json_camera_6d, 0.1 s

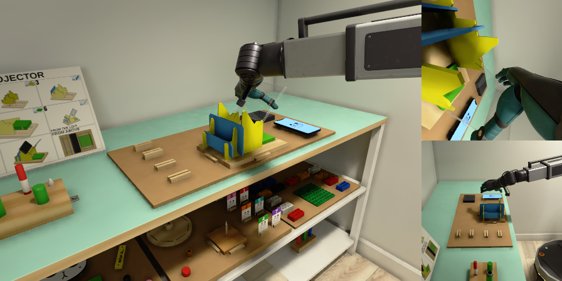R 151 -122 871, 63 43 65, -58 -30 76, 93, tips 16 -21 117, 21 116 112, 4 116 116, -13 115 113, -29 106 95. Base. Camera 1147, -3 -92 -39
{"arm": {"position": [0.151, -0.122, 0.871], "rotation": [-0.516, 0.855, -0.059, -0.578, -0.297, 0.760], "gripper": 0.093, "thumb": [0.016, -0.021, 0.117], "index": [0.021, 0.116, 0.112], "middle": [0.004, 0.116, 0.116], "ring": [-0.013, 0.115, 0.113], "little": [-0.029, 0.106, 0.095]}, "base": [0.000, 0.000, 0.000]}

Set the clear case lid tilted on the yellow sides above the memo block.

{"arm": {"position": [0.147, -0.117, 0.869], "rotation": [-0.515, 0.855, -0.060, -0.579, -0.296, 0.760], "gripper": 0.093, "thumb": [0.013, -0.015, 0.119], "index": [0.021, 0.111, 0.114], "middle": [0.004, 0.111, 0.117], "ring": [-0.012, 0.111, 0.115], "little": [-0.029, 0.106, 0.095]}, "base": [0.000, 0.000, 0.000]}
